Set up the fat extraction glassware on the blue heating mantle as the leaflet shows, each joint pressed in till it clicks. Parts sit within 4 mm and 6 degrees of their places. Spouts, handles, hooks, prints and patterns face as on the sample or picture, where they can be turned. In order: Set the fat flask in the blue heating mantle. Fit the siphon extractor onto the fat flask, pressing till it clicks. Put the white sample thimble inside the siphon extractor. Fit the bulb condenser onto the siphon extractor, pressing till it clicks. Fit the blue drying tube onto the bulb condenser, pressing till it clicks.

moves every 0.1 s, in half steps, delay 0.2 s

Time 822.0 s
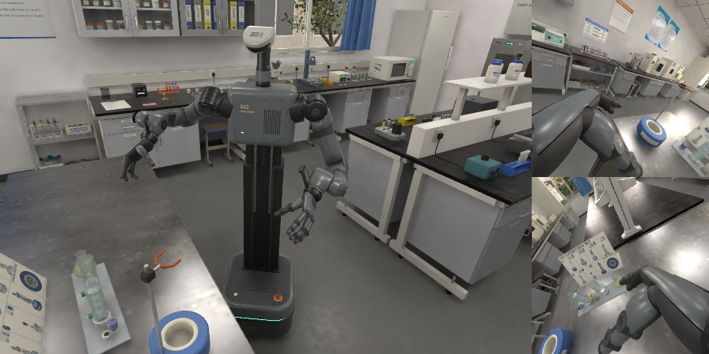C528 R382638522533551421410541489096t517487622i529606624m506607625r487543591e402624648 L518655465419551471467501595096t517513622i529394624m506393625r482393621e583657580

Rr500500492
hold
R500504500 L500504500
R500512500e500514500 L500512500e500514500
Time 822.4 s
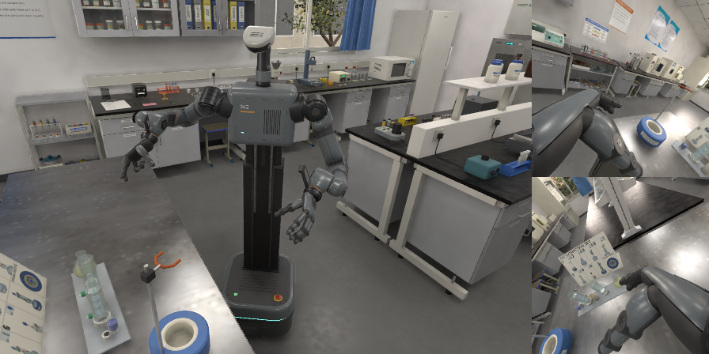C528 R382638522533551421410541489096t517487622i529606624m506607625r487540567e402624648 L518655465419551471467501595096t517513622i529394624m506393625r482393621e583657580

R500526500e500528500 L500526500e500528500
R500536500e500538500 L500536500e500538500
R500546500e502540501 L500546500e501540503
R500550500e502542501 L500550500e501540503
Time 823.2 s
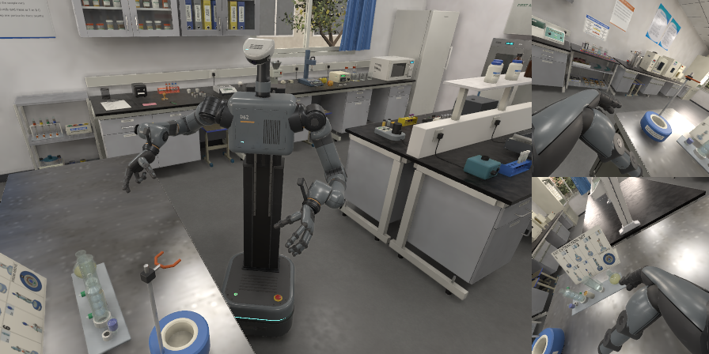C528 R382653522533551421410541489096t517487622i529606624m506607625r487540567e402639648 L518670465419551471467501594096t517513622i529394624m506393625r482393621e583671581

R500536500e498538499 L500538500e500540500
R500538500e500540500 L500538500e500540500
R500542500e500540500 L500540500e500540500
R500542500e500540500 L500542500e500540500
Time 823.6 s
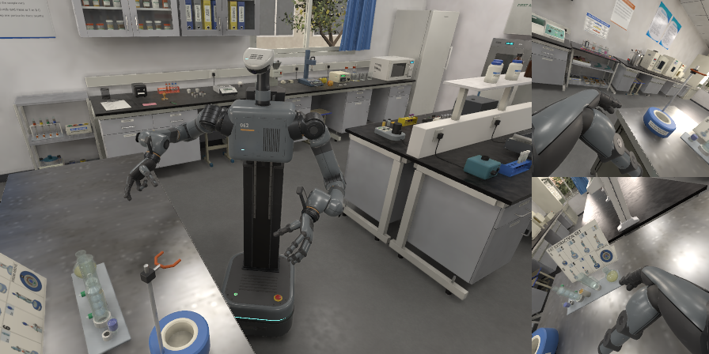C528 R382663522533551421410541489096t517487622i529606624m506607625r487540567e402647648 L518680465419551471467501595096t517513622i529394624m506393625r482393621e583680581

R500538500e500540500 L500540500e500540500
R502536501e500540500 L500538500e500540500
R502536501e498540499 L500536500e500540500
R500532500e496538498 L500530500e499540497
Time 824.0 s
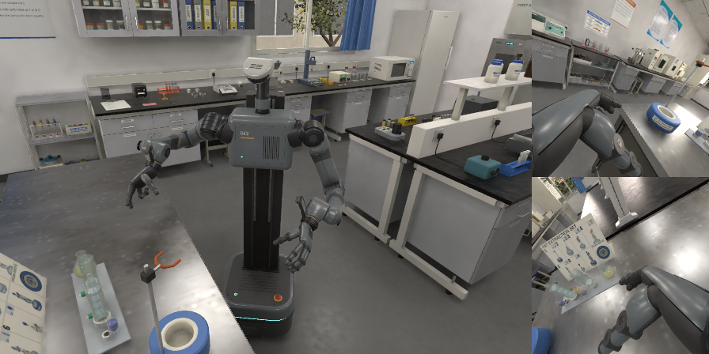C528 R382671522533551421410541489096t517487622i529606624m506607625r487540567e402656648 L518688465419551471467501595096t517513622i529394624m506393625r482393621e583689581

R500520500e495530497 L500520500e499532497
R500508500
hold
hold
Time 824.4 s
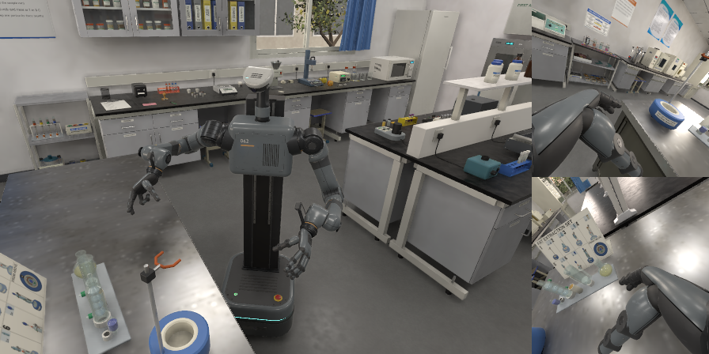C528 R382676522533551421410541489096t517487622i529606624m506607625r487540567e402663648 L518693465419551471467501595096t517513622i529394624m506393625r482393621e583695580

hold
hold
hold
R501500498499500497500
R504498497498502492500
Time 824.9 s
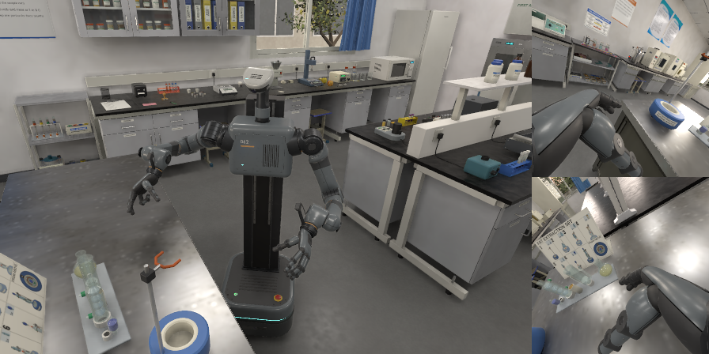C528 R382676522533551421410541488096t517487622i529606624m506607625r487540567e402662648 L518693465419551471467501595096t517513622i529394624m506393625r482393621e583695580

R505498496496506486500e496496498
R506498492494508481500e492492498
R507498490492510473500e492494498
R508496489491514466500e491496495
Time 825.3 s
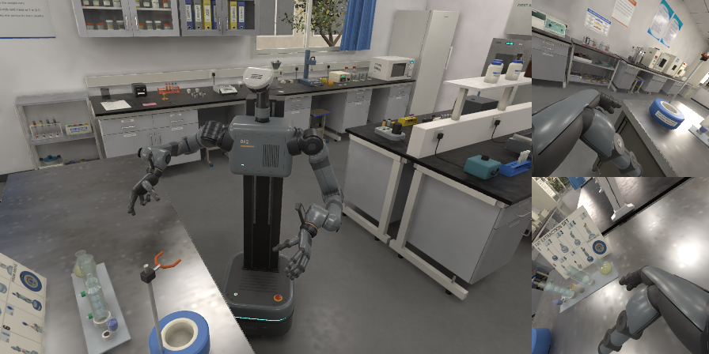C528 R383676520536544417415552491096t517487622i529606624m506607625r487540567e401662648 L518693465419551471467501595096t517513622i529394624m506393625r482393621e583695580

R509496487490516459500e489494494
R510494485490520451500e487492495
R508494484489524444500e487492495
R507496483492526439500e485492494
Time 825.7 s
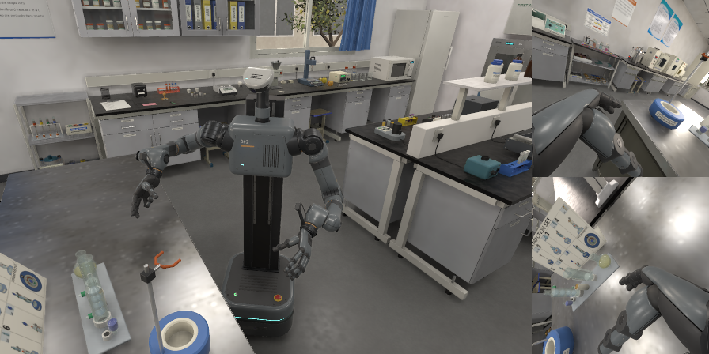C528 R385674518536527411432574495096t517487622i529606623m506607625r487540567e398661647 L518693465419551471467501595096t517513622i529394624m506393625r482393621e583695580

R507496483492528434500e484490492
R502496483493532428500e483488489
R500498484497536421500e482486491
R497500485501538417500e481486490
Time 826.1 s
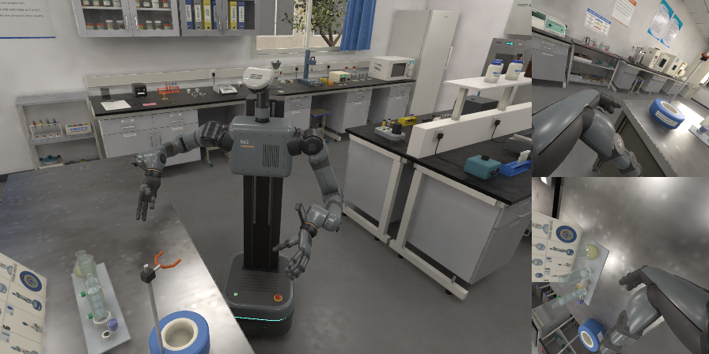C528 R385672513523505403476597500096t517487622i529606623m506607625r487540567e395658645 L518693465419551471467501594096t517513622i529394624m506393625r482393621e583695580

R494502486503540413500e482486488
R491504486505542410500e482486488
R489508487510544405500e480484487
R488512489515546404500e481484485
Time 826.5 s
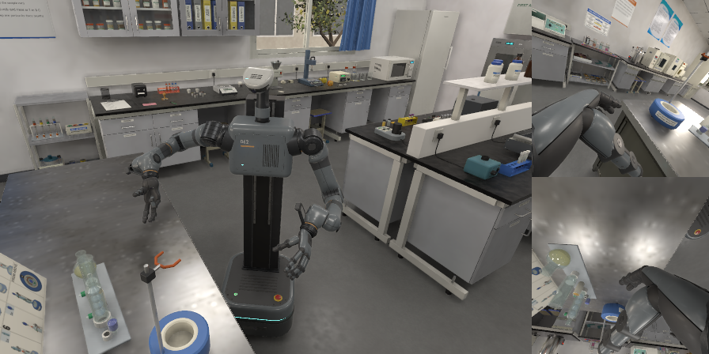C528 R383673510489503401550586497096t517487622i529606623m506607625r487540567e391655642 L518693465419551471467501595096t517513622i529394624m506393625r482393621e583695580

R486514488518546403500e481484485
R486514488519548401500e482486483
R485514490520550399500e483484484
R485512490522550399500e482480483
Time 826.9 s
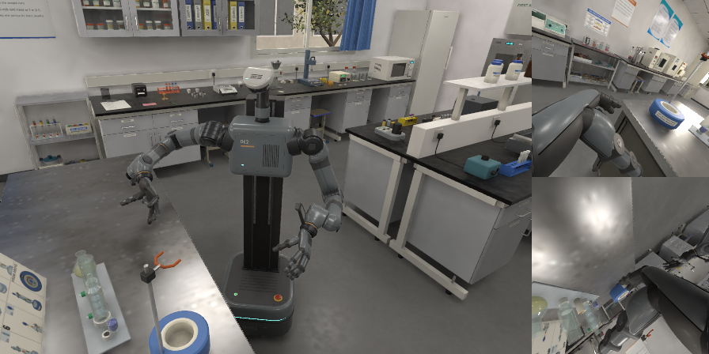C528 R379676508469529410590539481096t517487622i529606623m506607625r487540567e386651638 L518693465419551471467501595096t517513622i529394624m506393625r482393621e583695580

R482512491524548400500
R481510490523548401500
R479508489524548404500
R477504488524548404500
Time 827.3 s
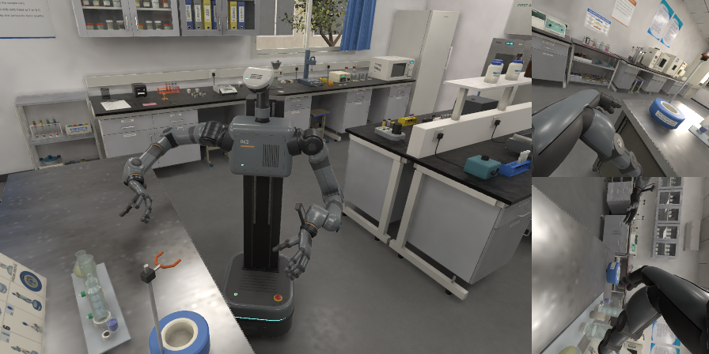C528 R376680506476567430581474448096t517487622i529606623m506607625r487540567e382647635 L518693465419551471467501594096t517513622i529394624m506393625r482393621e583695580

R474502486522548408500
R469502486522546412500
R465500486520544416500
R462498486517544421500e491492486
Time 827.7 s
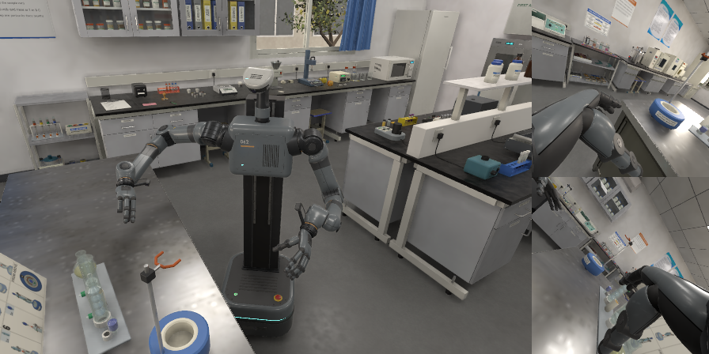C528 R371682504510584446525446420096t517487622i529606623m506607625r487540567e379642631 L518693465419551471467501594096t517513622i529394624m506393625r482393621e583695580

R459498487515544426500
R459498487512540431500
R458500489512538436500
R460498490511536442500
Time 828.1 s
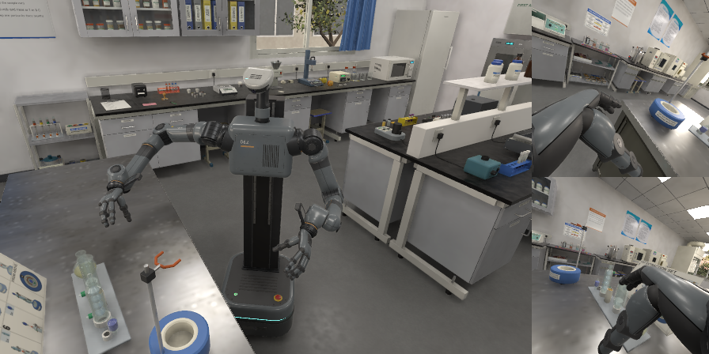C528 R362681500544572447463461416096t517487622i529606623m506607625r487540567e377640628 L518693465419551471467501594096t517513622i529394624m506393625r482393621e583695580

R461500493509532450500
R463500494506528455500e498498495
R466500496505526462500
R470500497503522470500
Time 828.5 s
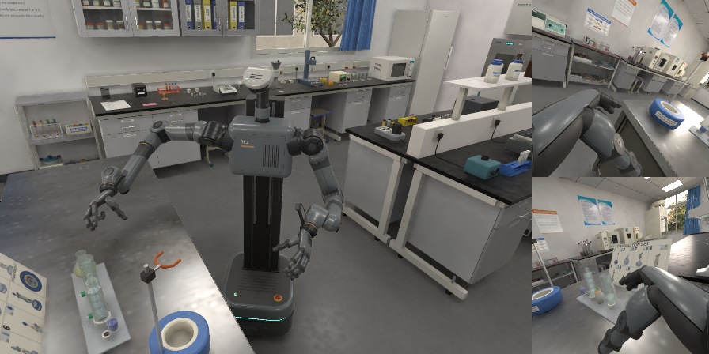C528 R354681499555556439433486427096t517487622i529606623m506607625r487540567e375637625 L518693465419551471467501594096t517513622i529394624m506393625r482393621e583695580

R476500498503516477500
R485500499502512483500
R491502500501508489500
R496500500
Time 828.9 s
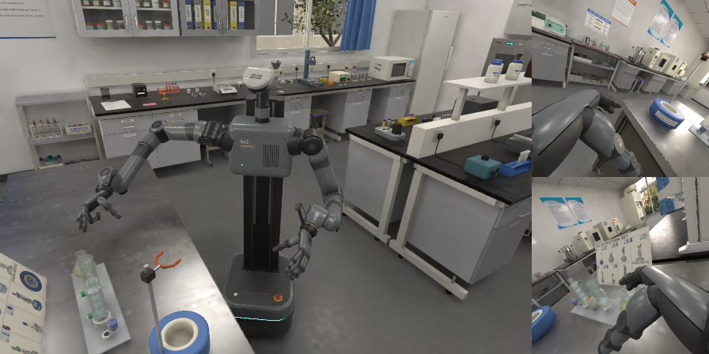C528 R349680498557548433424499435096t517487622i529606623m506607625r487540567e375636624 L518693465419551471467501595096t517513622i529394624m506393625r482393621e583695580

hold
hold
R499502497500502500500t500501500
R486506488504506502500t500506502i499494501m500494500
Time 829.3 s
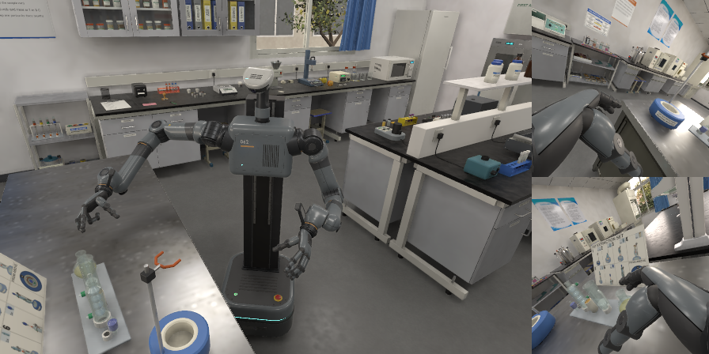C528 R349680498557548433424500435096t517487622i529606623m506607625r487540567e374635624 L518693465419551471467501595096t517513622i529394624m506393625r482393621e583695580

R471510478507514504500t500511502i499489501m500488500
R463510467510522507500t500514501i499489500m500488500
R462510461513526509500t500511500i499488500m500488500
R468510458513528509500t500509499i499488500m500488500
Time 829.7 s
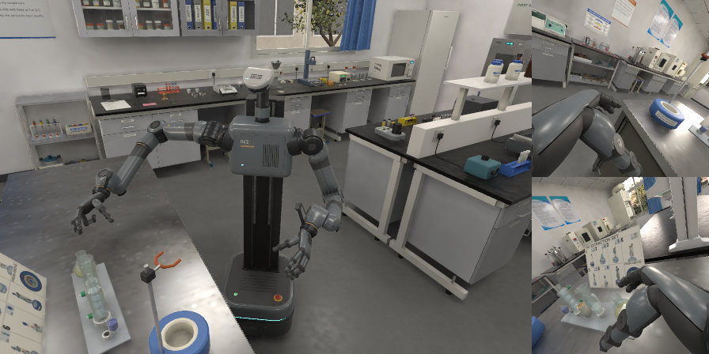C528 R342683492546553429416501445077t517500624i528594624m506595625r487540567e373635619 L518693465419551471467501594096t517513622i529394624m506393625r482393621e583695580

R478516456513528509500t500510500i499494500m500488500
R491524457513526509500t500507500i500495500m500495500e491502454
R503528461511520506500t500502500i500499500m500500499e495514463
R506518476505510503500t500508500i500494500m500497500r500500499
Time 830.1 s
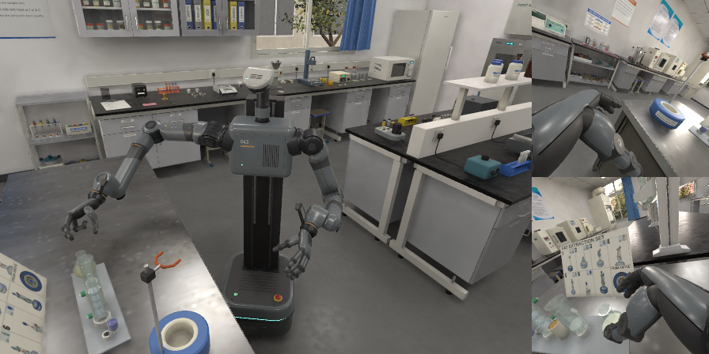C528 R338688482529563428407500463057t517510624i527584625m506583625r487540567e370632610 L518693465419551471467501594096t517513622i529394624m506393625r482393621e583695580

Rt500501500i500498500m500498500r500501500
R501500503502502501500t500505500i500497500m500497500r500500499
Rt500498500i500501500m500499500r500500501
hold
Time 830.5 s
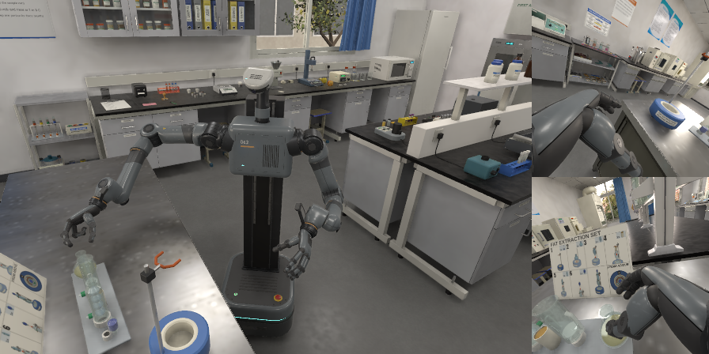C528 R338690480526564428406500466051t517513624i527581625m506582624r487541566e370634607 L518693465419551471467501594096t517513622i529394624m506393625r482393621e583695580

R502502496i500501500
R504512488m500501500
R506524480
R509530475
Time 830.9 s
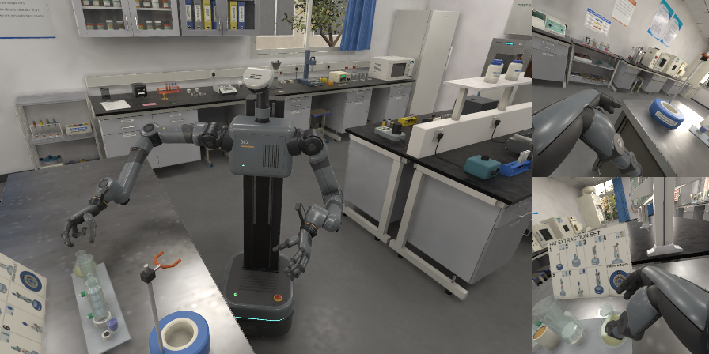C528 R339691479526564428406500466053t517512624i527582625m506581624r487540567e370635606 L518693465419551471467501595096t517513622i529394624m506393625r482393621e583695580

R510530473t500503500i500497500m500497500
R508522477i500499500m500499500r500500499
R507514483t500508500i500496500m500497500r500500498
R505508491t499500500i500499500m500500501r500500499
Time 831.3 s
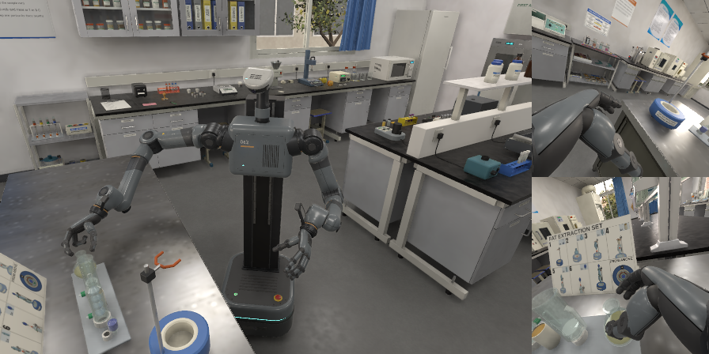C528 R341697473527564428406500465050t517514624i527580625m506580624r487540567e370642601 L518693465419551471467501594096t517513622i529394624m506393625r482393621e583695580

Rt500505500i500496500m500496500
Rt500499500i500499500m500498500r500500501
Rt500502500i500498500m500497500
Rt500504500i500495500m500495500
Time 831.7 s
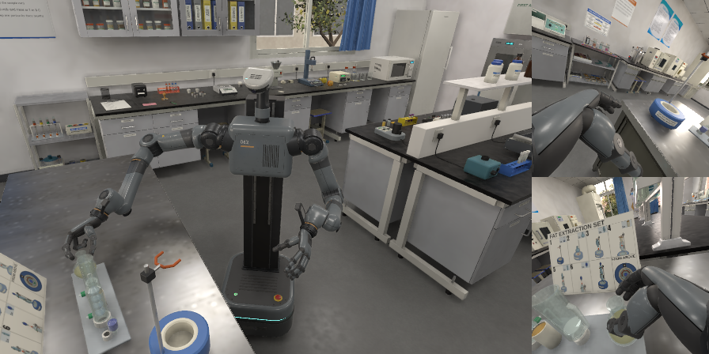C528 R342698472527565428406500465043t517518624i526577625m506577625r487540566e370644600 L518693465419551471467501594096t517513622i529394624m506393625r482393621e583695580

Rm500495500
Rt500504500i500495500m500495500
Rt500504500i500495500m500495500
Rt500504500i500495500m500495500
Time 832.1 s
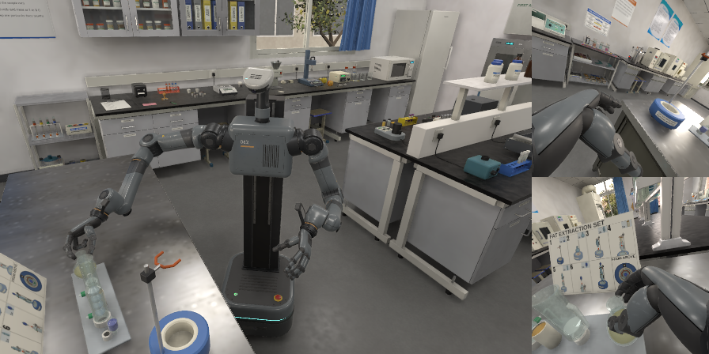C528 R342698472527564428406500465034t517522624i526572625m506572625r487540567e370644600 L518693465419551471467501595096t517513622i529394624m506393625r482393621e583695580

Rt500505500i500495500m500495500
Rt500500499i500500499m500495500
Rm500497500
Rt501508498i500496499m500498498r500500499
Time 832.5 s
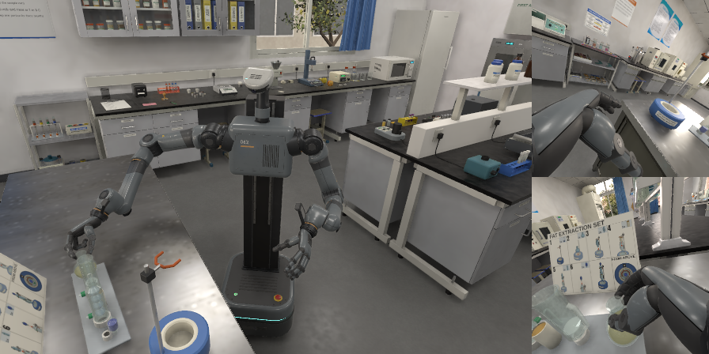C528 R342698472527564428406500465029t517523624i526569624m506566625r487540567e370644600 L518693465419551471467501595096t517513622i529394624m506393625r482393621e583695580

Rt501515497i499493499m500496498r500500497
Rt501516497i499492499m500495498
Rm500494498r500500497
Rt502514497r500500497
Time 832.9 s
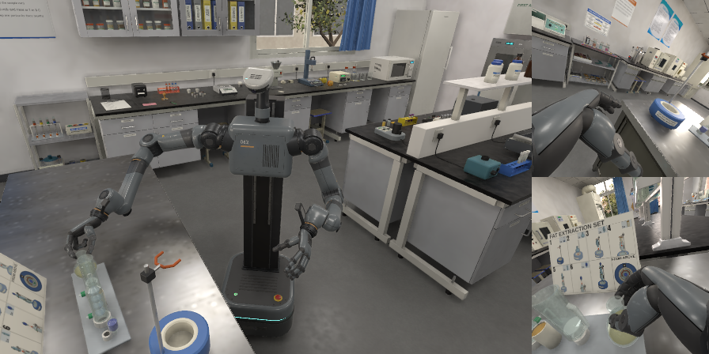C528 R342698472527564428406500465026t516525623i525569624m506566625r487540564e370644600 L518693465419551471467501595096t517513622i529394624m506393625r482393621e583695580

Ri499491498m500493497r500500497
Rr500500497
Rt503514497r500500497
R502496501t503515497
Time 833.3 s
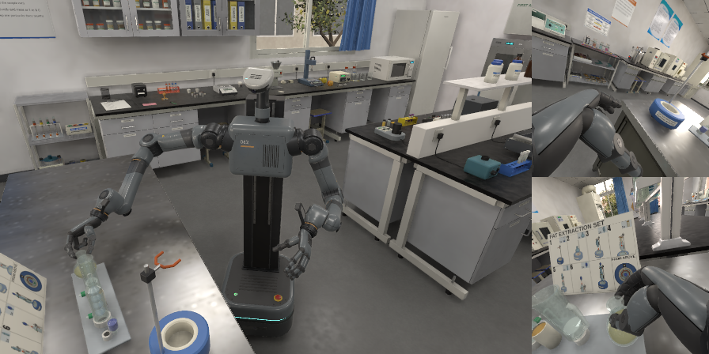C528 R342698472527564428406500465025t516525623i525568625m506566624r487540561e370644600 L518693465419551471467501595096t517513622i529394624m506393625r482393621e583695580

R509476500r500501498
R522454498t502516496r500501498
R552446496
R580450495e496458507
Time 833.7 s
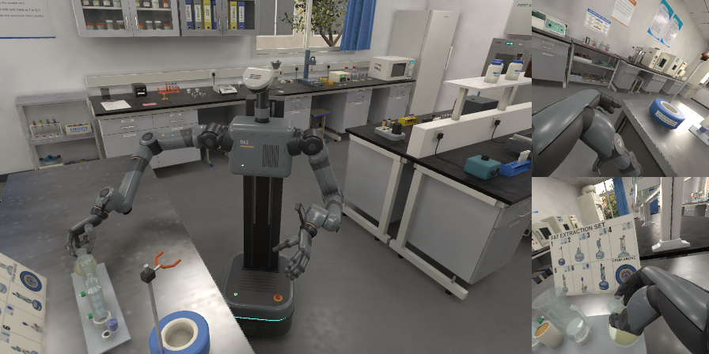C528 R345691472526564428406500466025t516525624i525568625m506566624r487541557e370640601 L517693465419551471467501595096t517513622i529394624m506393625r482393621e583695580

R597464493r500501499e497472501
R603480489e499496493
R604488483e500518482
R602488475e501528469
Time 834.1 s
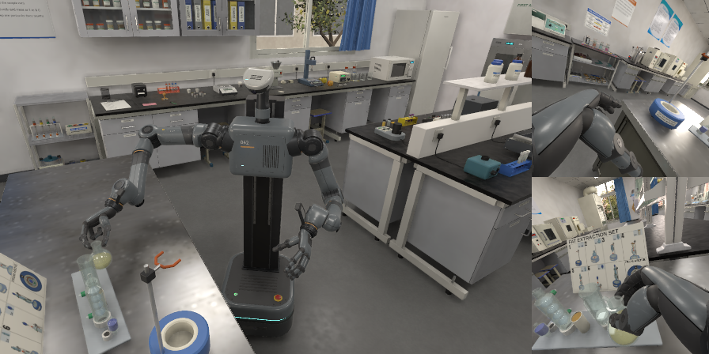C528 R363685471526564428406500466025t516526623i525568625m506566624r486542556e369635601 L518693465419551471467501594096t517513622i529394624m506393625r482393621e583696580

R599488464e503538456
R594486455500500500500e508550443
R587486447e514556431
R584486441e522556421
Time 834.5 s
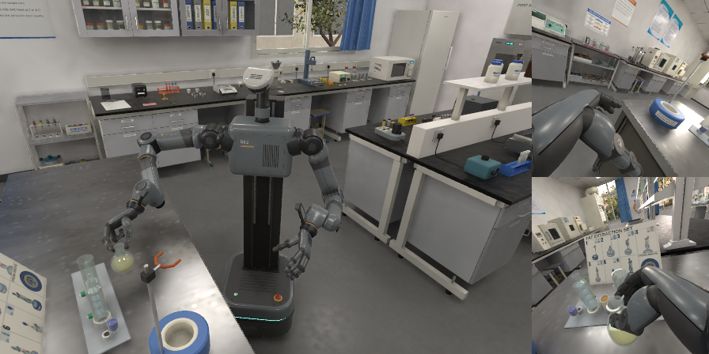C528 R386682463526564428406500466025t516526623i525568625m506566624r486542556e370643592 L518693465419551471467501594096t517513622i529394624m506393625r482393621e583695580

R581484434e530552414
R578484431e537544409
R575484427e543536407
R574484426e549528408
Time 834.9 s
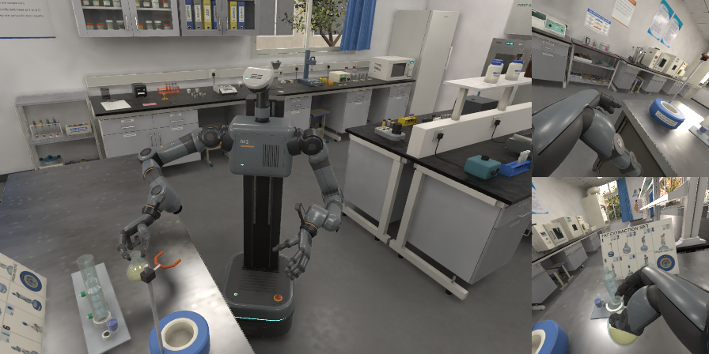C528 R404679448526565428406500465025t516526623i525568625m506566624r486542556e376655573 L518693465419551471467501594096t517513622i529394624m506393625r482393621e583695580

R573484423e555520409
R571484422e561510412
R568484423t503515496i499490497m500494498e566504415
R566484419e570498420
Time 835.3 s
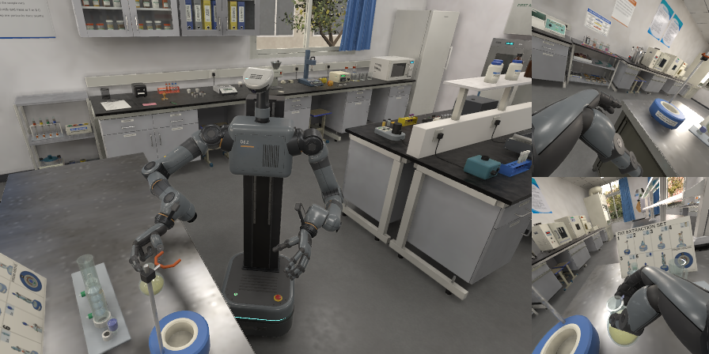C528 R421675431527565429406500465025t516526623i525568625m506566624r486542556e389659553 L518693465419551471467501594096t517513622i529394624m506393625r482393621e583695580

R562488418498502499500e573488423
R559490418e580484427
R554500425e579482438
R547512434e574484451
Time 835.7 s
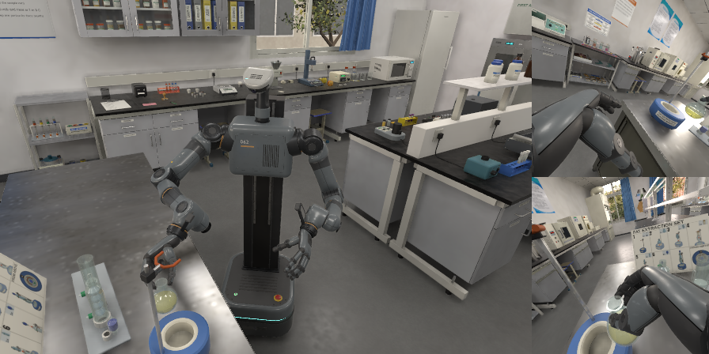C528 R436673413526565428406499465025t517525623i525568624m506566624r486542556e405657535 L518693465419551471467501594096t517513622i529394624m506393625r482393621e583695580

R531524455e557494469
R516530474e535500485
R503520490
hold
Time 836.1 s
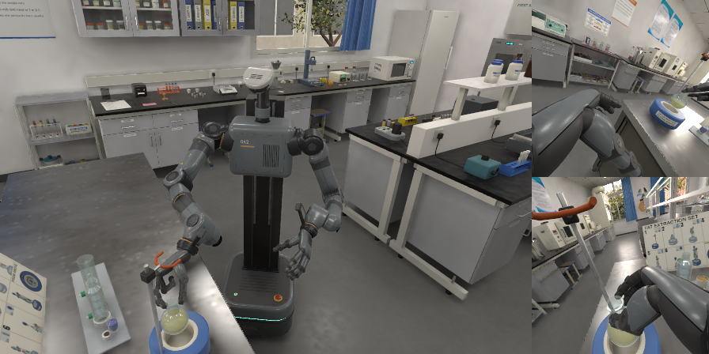C528 R444678402526565428406499465025t517525623i525568624m506566624r486542556e418655528 L518693465419551471467501594096t517513622i529394624m506393625r482393621e583695580

hold
R499500502
R500504500
R504514502
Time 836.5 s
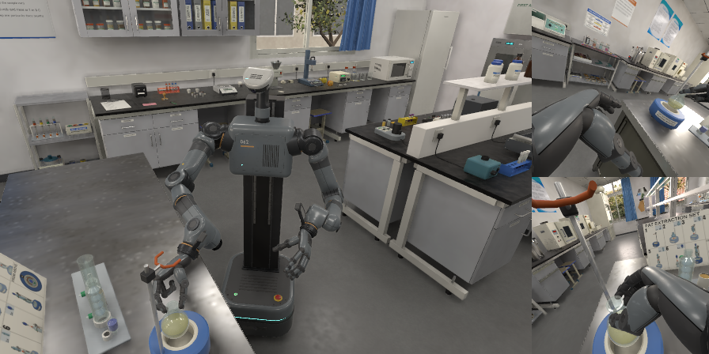C528 R444678402526564428406499465025t517525623i525568624m506566624r486542556e418655528 L518693465419551471467501595096t517513622i529394624m506393625r482393621e583695580

R506526501497500501500
R506530501496500500500
R504530500
R502530501497500501500
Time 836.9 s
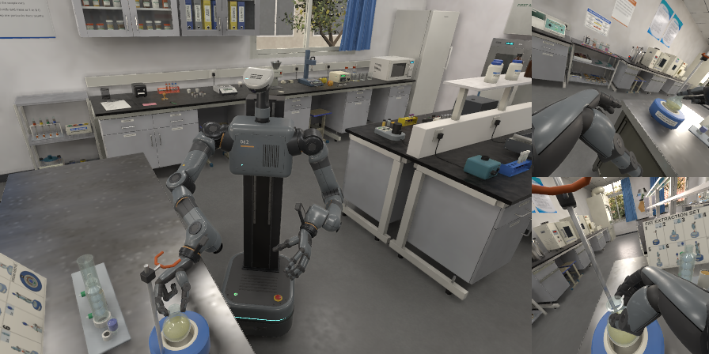C528 R445683402526563427406499465025t517525623i525568624m506566624r486542556e420658528 L518693465419551471467501595096t517513622i529394624m506393625r482393621e583695580

R502530501
R502528501
R502520501t502512497i499492498m500496499
R499510502t501504500i500497500m500499500
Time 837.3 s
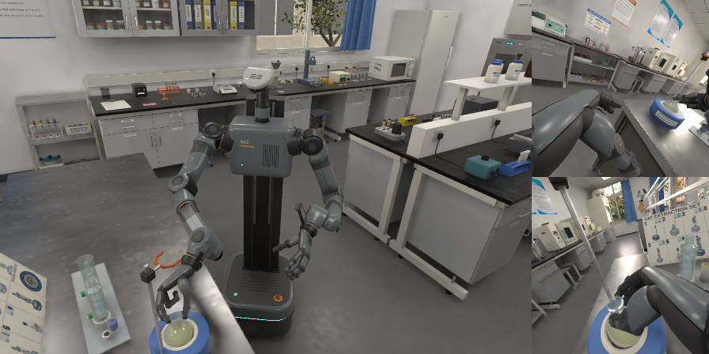C528 R446690402526563426406498465025t517525623i525568624m506566624r486542556e422660529 L518693465419551471467501595096t517513622i529394624m506393625r482393621e583695580

Rt500499500i500501500m500501500
R500504500t499499500i500501500m500501500
Rt499498500i500502500m500502500
Rt500498500i500502500m500503500
